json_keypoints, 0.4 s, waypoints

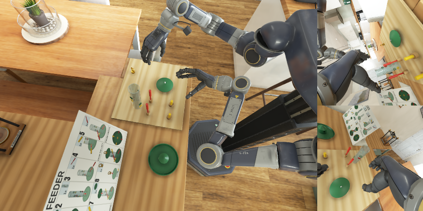R 506 -309 254, 0 0 -100, 86 51 0, 64, tips 15 11 125, 21 88 126, 4 91 125, -12 90 122, -28 91 108. L 386 -165 214, 90 16 -41, -18 98 0, 96, tips 15 12 123, 21 -106 124, 4 -106 125, -13 -107 122, -28 -104 102. Base. Camera 560 207 829, -7 -42 -91, -99 10 3
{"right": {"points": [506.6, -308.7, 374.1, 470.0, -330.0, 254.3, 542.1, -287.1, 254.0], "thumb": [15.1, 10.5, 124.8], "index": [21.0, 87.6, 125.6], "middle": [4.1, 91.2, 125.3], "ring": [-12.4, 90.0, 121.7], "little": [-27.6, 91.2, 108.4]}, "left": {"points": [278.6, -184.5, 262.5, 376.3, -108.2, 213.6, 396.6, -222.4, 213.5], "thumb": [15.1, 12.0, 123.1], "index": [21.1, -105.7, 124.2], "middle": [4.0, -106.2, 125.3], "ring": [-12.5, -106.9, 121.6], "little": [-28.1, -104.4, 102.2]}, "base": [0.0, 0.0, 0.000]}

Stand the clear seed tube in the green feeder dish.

{"right": {"points": [608.5, -192.1, 346.8, 584.4, -229.9, 226.7, 632.9, -154.2, 226.8], "thumb": [15.2, 5.0, 124.7], "index": [21.0, 89.7, 125.6], "middle": [4.1, 89.6, 125.3], "ring": [-12.5, 89.6, 121.7]}, "left": {"points": [279.1, -184.3, 262.3, 376.8, -108.0, 213.4, 397.1, -222.2, 213.4]}, "base": [0.0, 0.2, 0.000]}
